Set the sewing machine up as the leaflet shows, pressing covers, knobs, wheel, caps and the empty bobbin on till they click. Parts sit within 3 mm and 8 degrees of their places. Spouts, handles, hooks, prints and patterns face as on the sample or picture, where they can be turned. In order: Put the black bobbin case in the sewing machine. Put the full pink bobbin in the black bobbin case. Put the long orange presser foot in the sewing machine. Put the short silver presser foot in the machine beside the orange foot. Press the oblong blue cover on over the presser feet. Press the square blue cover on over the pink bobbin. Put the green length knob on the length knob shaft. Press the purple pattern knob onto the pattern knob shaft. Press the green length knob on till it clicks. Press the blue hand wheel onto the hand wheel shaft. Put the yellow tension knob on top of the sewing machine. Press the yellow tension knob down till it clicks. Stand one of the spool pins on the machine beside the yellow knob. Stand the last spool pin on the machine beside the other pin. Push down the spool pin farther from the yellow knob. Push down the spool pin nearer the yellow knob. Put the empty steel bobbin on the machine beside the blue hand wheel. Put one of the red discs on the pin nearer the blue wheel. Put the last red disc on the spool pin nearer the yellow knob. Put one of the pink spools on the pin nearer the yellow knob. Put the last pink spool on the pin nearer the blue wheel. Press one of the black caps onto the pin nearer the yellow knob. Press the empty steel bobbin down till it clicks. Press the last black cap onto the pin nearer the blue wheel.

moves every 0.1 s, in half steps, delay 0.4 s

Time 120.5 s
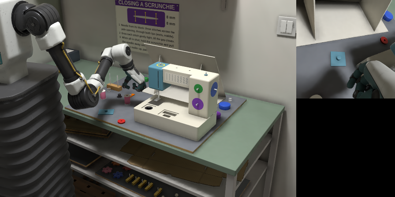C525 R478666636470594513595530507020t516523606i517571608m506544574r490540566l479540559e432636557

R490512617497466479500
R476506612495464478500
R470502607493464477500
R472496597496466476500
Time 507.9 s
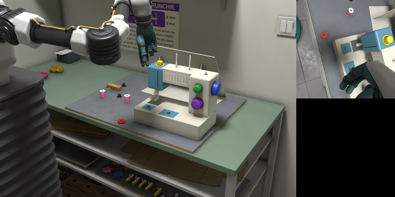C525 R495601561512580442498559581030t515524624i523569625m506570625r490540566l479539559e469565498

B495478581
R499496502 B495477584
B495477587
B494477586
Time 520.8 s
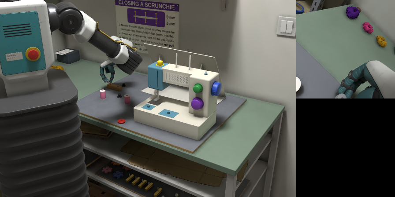C525 R442669682500600500410500543013t516530624i524559625m506558625r490541559l479540554e476612595

hold
hold
R496482509498508499500
R492466518498516499500
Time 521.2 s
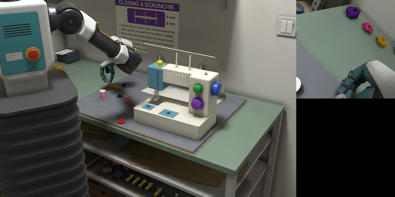C525 R442669682500600500410500543013t516530624i524559625m506558625r490541559l479540554e476612595

R486440529497528496500
R485424533495534496500
R481410535495540496500
R481406531497542496500
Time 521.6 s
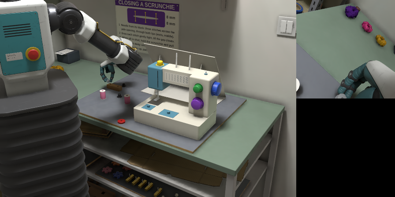C525 R442667683500600500411500546013t516530624i524559625m506558625r490541559l479540554e476612595

R482404525499544497500
R485404517499544497500
R486402511501542498500
R489402506501542498500
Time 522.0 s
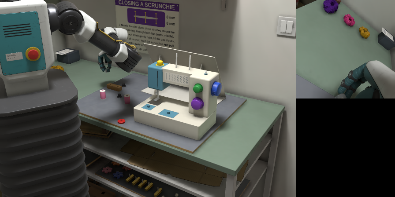C525 R439654689502600497424503565013t516530624i524559625m506558625r490541559l479540554e475611599

R488404501502542501500
R491406496504544502500
R492410489505542503500
R493416486506540501500
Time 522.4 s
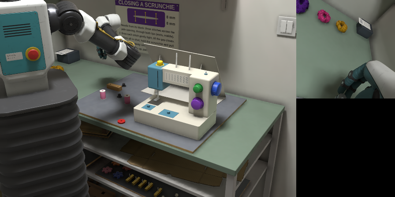C525 R437636693502600496445504583013t516530624i524559625m506558625r490541559l479540554e474609602

R494432484504532502500
R495452487504522502500
R498472490502512501500t501506499
R498486495
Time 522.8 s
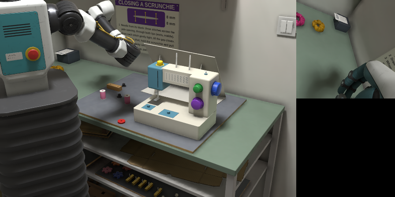C525 R435619692500600499470501595013t516530624i524559625m506558625r490541559l479540554e473607605

hold
hold
hold
hold
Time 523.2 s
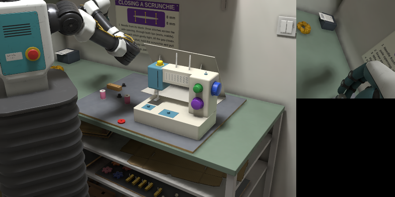C525 R435611690499600501483499599013t516530624i524559625m506558625r490541559l479540554e473606606

hold
R496498498
hold
hold
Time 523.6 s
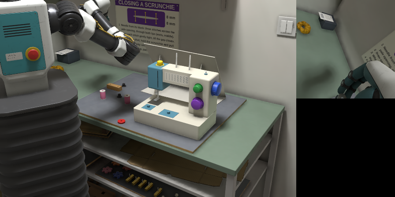C525 R435611690499600501483499599013t516530624i524560625m506558625r490541559l479540554e473606607

hold
hold
B497500502
B493499504
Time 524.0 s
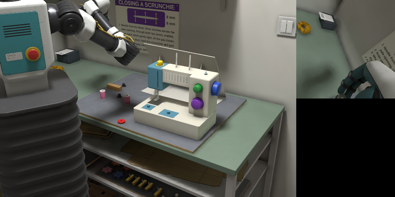C525 R435611690499600501483499599013t516530624i524560625m506558625r490541559l479540554e472606607

B487497507
B481496510
B475496514
B469495516
B464493519
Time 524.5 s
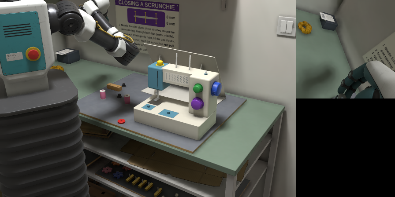C525 R434611689499600500482499598013t516530624i524560625m506558625r490541559l479540554e473606605

B459492522
B456492524
Rt499506498 B451491526
B446490529
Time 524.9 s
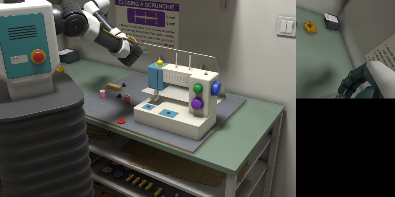C525 R434611682499600500479499598013t516530624i524560625m506558625r490541559l479540554e476605601

B443489531
B439488533
B436487535
B433486536
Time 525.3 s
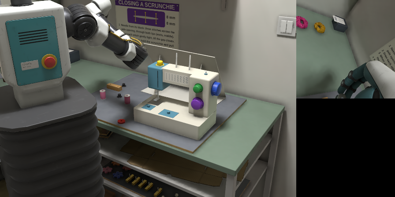C525 R435611670499600500472499596013t516530624i524560625m506558625r490541559l479540554e482606592

B431486537
B429486538
B427485540
B426485540
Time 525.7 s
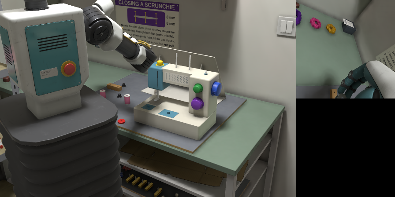C525 R437611653499600500462499593013t516530624i524560625m506558625r490541559l479540554e491605581

B425484541
B425485541
B425484541
B427485539
